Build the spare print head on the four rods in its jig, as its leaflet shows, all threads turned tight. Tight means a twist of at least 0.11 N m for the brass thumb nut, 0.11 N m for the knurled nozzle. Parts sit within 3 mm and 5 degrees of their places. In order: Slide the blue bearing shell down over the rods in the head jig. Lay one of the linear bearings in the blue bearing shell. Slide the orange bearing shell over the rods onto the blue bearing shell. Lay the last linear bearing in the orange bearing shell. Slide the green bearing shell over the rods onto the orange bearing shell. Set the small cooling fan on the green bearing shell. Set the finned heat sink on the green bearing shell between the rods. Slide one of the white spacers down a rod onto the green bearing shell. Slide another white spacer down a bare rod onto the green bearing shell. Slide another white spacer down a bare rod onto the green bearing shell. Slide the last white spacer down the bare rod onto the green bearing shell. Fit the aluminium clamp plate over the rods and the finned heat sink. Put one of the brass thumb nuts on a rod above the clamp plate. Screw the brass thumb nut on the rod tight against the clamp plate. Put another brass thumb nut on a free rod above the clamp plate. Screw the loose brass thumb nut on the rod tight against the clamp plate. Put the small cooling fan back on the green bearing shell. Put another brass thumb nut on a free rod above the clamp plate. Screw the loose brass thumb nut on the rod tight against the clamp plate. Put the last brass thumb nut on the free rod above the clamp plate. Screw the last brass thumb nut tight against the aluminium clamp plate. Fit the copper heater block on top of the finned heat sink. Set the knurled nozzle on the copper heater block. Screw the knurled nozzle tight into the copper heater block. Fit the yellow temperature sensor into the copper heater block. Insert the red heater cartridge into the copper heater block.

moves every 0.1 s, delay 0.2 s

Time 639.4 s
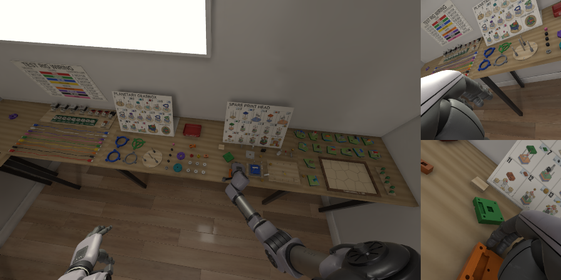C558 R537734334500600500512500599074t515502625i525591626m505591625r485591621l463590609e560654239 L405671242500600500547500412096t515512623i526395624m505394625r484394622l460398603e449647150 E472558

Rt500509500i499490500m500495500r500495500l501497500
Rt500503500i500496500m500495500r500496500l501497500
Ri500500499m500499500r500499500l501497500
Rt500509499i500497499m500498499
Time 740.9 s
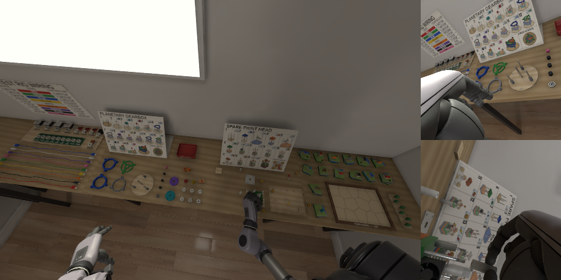C557 R562702296577522560444477580000t516535608i521554610m505545563r488543556l472540551e576641200 L404667246500600500546500411096t515512623i526395624m505394625r484394622l460398603e447643154 E472558

R500503499
R501504499
R500504500
R500503501i500494496
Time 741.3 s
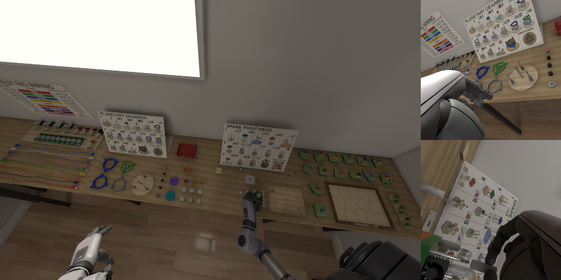C557 R561703296578519560443479580000t516535608i521554610m505545563r488543556l472540551e575642201 L404667246500600500546500411096t515512623i526395624m505394625r484394622l460398603e447643154 E472558

R500503500
R500504500
R500503500
hold
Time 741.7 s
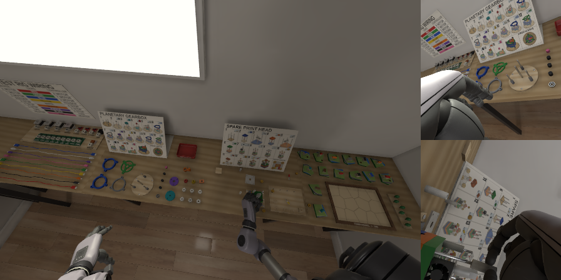C557 R561705296578519560444479580000t516535608i521554610m505545563r488543556l472540551e575643202 L404667246500600500546500411096t515512623i526395624m505394625r484394622l460398603e447643154 E472558

R500501500
Rt500504499i499495497
Rr500500501l500500501
Rm500500501
R500502500
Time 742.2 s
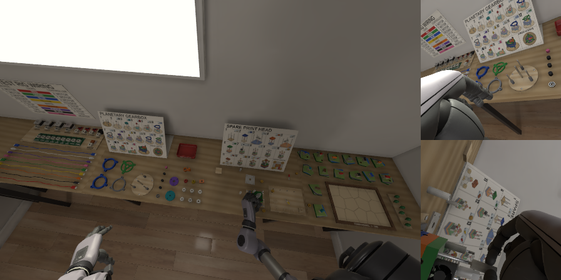C557 R561706296578519560444479580000t516535608i521554610m505545563r488543556l472540551e574643203 L404667246500600500546500411096t515512623i526395624m505394625r484394622l460398603e447643154 E472558

R500505500
R500506500
R500504500
R500502500
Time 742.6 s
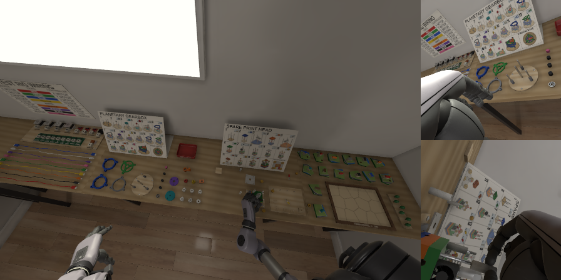C557 R561707296578519560444479580000t515534609i521554610m505545564r488543556l472540552e574643204 L404667246500600500546500411096t515512623i526395624m505394625r484394622l460398603e447643154 E472558

hold
hold
R500504500
R500509500
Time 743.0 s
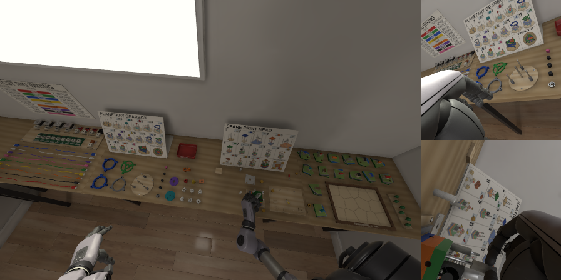C557 R561708296578519560444479580000t515534609i521554610m505545564r488543556l472540552e574644204 L404667246500600500546500411096t515512623i526395624m505394625r484394622l460398603e447643154 E472558

R500513500
R500514500
R500512500
R501509500499500500500
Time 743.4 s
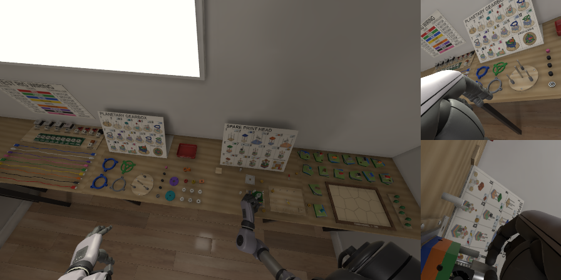C557 R561712296578519560443479580000t515534609i521554610m505545564r488543556l472540552e573645207 L404667246500600500546500411096t515512623i526395624m505394625r484394622l460398603e447643154 E472558

R501506500
R500503500
hold
hold
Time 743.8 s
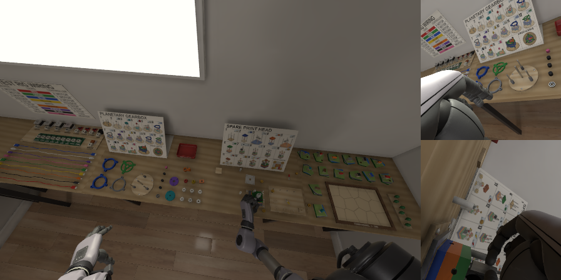C557 R561715296578519560443480580000t515534609i521554610m505545564r488543556l472540552e572646210 L404667246500600500546500411096t515512623i526395624m505394625r484394622l460398603e447643154 E472558

hold
Rt501502499i500498498
R501499500t500501500i500499500
R500498500t500499500i500501500
R500496500
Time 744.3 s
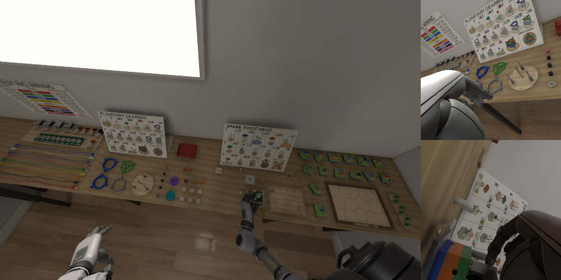C557 R561715296578519560443480580000t515534609i521554610m505545564r488543556l472540552e571646210 L404667246500600500546500411096t515512623i526395624m505394625r484394622l460398603e447643154 E472558

R500492500t500498500i500501500
R501488500t500498500i500502500
R500483500t500495500i500505500
R500480500t500494500i501509500m500499505r500498504l500498504
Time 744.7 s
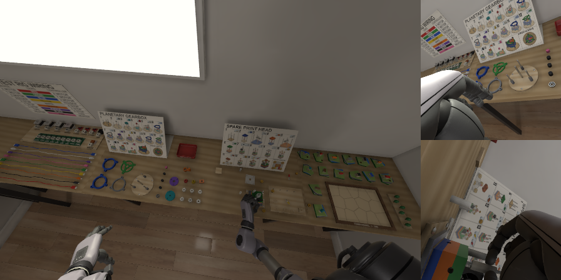C557 R561714296578519560443480580001t515534609i522555610m505545564r488543556l472540552e572645209 L404667246500600500546500411096t515512623i526395624m505394625r484394622l460398603e447643154 E472558

R500480500t501496500m500500506r500498506l500499504
R500481500t501500500m500500506r500498506l500499505
R500488500m500499505r500499505l500499504
Rm500499504
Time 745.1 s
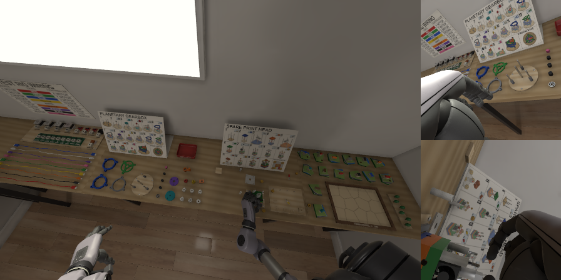C557 R561706296578520560444480580011t515528609i522563610m505544568r489541560l473539555e574643203 L404667246500600500546500411096t515512623i526395624m505394625r484394622l460398603e447643154 E472558

Rr500500502l500499502
hold
hold
Rt500497504i500504506m500500505
Rt499487512i501517514m500505523
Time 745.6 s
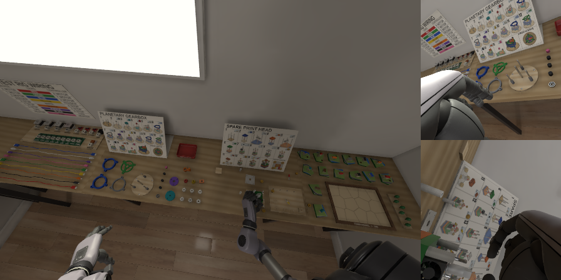C557 R561702296578519560443480580010t516529609i522564610m505543574r489540565l473537559e575642201 L404667246500600500546500411096t515512623i526395624m505394625r484394622l460398603e447643154 E472558

Rt499473515i503531514m500528543
Rt500468510i503530507m500552542
Rt501475502i502522499m500554524
Rm500532506
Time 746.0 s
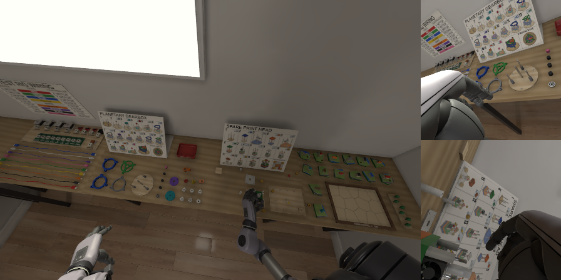C557 R561702296578519560443480580052t515508624i524591626m505559611r489540566l473537559e575642201 L404667246500600500546500411096t515512623i526395624m505394625r484394622l460398603e447643154 E472558

Rt500493498i500504499m500515500
hold
hold
hold
